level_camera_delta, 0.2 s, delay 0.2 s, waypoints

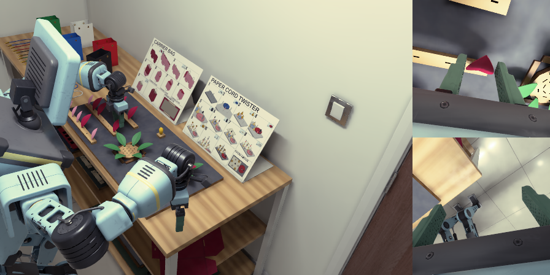R -19 854 739, 0 100 0, 25 0 -97, 110. L -312 990 1364, 1 100 0, 63 -1 -78, 42. Base. Camera 1062, 5 61 79, 100 -9 0

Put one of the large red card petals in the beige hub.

R499500500500499500500 L500499500500499500497 B500500500
